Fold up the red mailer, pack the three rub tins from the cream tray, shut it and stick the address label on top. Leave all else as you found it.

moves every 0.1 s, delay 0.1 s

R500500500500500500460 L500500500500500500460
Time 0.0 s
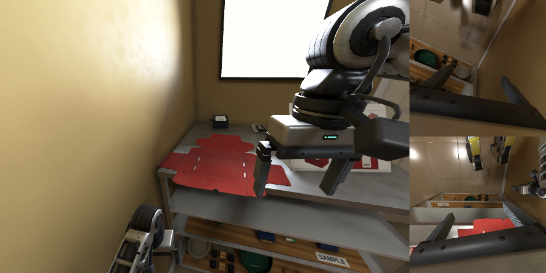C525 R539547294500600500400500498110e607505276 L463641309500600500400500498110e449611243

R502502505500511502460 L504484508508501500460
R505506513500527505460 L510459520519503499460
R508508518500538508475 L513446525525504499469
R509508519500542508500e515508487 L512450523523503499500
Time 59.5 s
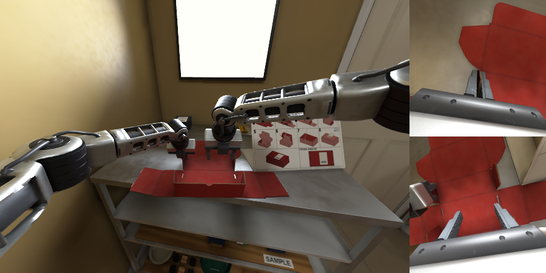C525 R517571357501592539600501496072e574506297 L478593388501587550600500498002e433537303

R548496489495505503500 L492500504500503500500
R550500489494505502500 L490500505500504500500
R550501489494505502500 L491500506500504500500
R549501489494505503500e535505479 L493500509500504500500
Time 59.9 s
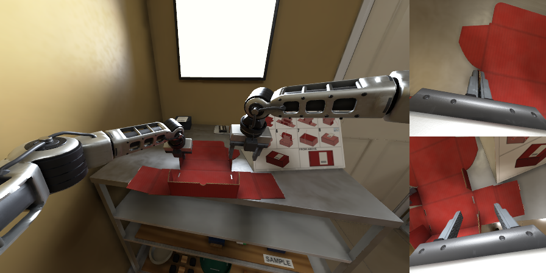C525 R537569352499595532599504489072e590507291 L474593389503587550600500493002e432538303

R547504489494505503500 L495500511500504500500
R534515492496504502500 L496500513500504500500
R520526496 L497500514500505500500
R508532498499501500500 L498499514501505500500
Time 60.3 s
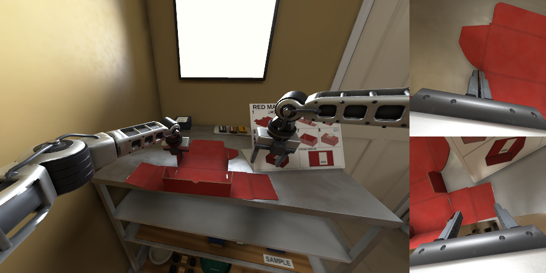C525 R553573348497597526598507483072e604510283 L472593394506587549599500487002e434539303

R502533499 L498500512501504500500
R500532500 L499500508
R500530501 L499500503500501500500
R500519500
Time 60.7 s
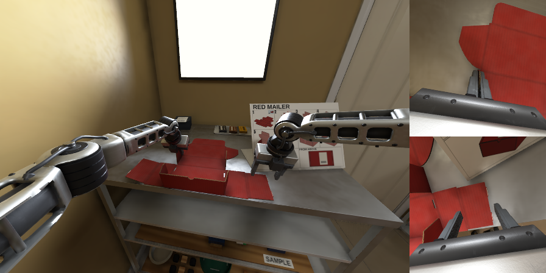C525 R555587348498597525598507482072e605516284 L471593398509586549598500482002e440541304

hold
R499500500
hold
R500500500 L500500500500500500540
L500500500500500500540
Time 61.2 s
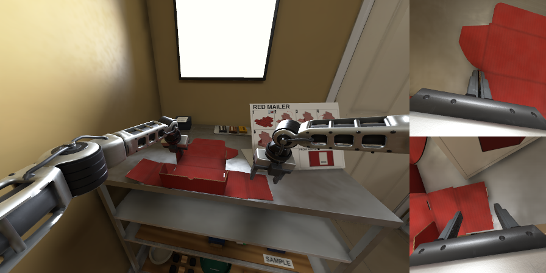C525 R555590348498597525598507482072e605518285 L471593398509586549598500482002e440541304

L500500500500500500540
L500500500500500500540
L500500500500500500540
L500500500500500500514
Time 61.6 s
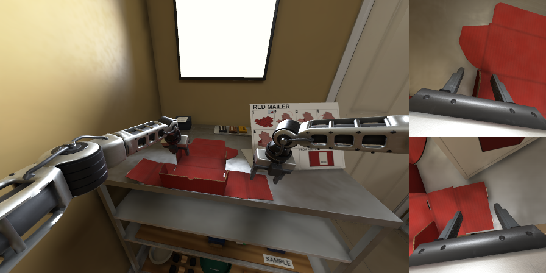C525 R555590348498597525598507482072e605518285 L471593398509586549598500482076e440541304

L500497499
L499483491
L499469480
L505466468498500500500
